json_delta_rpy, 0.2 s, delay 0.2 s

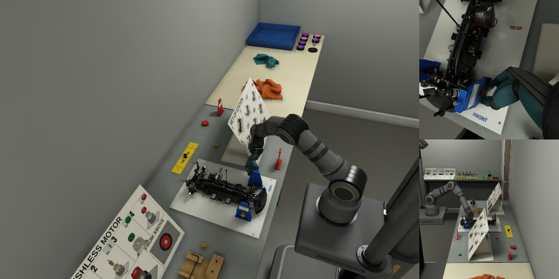R 400 -107 48, -58 64 -50, 65 0 -76, 4, tips 13 28 104, 13 52 105, 6 37 55. Base. Camera 230 706 1066, 32 -66 -68, -92 -38 -6

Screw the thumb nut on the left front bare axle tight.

{"arm": {"position": {"x": -1.0, "y": -1.4, "z": 0.2}, "rotation": {"roll": 0.1, "pitch": -13.7, "yaw": 0.0}, "grip": 0.07, "thumb": {"thumb_x": 0.2, "thumb_y": -6.5, "thumb_z": 1.3}, "index": {"index_x": -1.0, "index_y": 5.5, "index_z": 1.5}}}
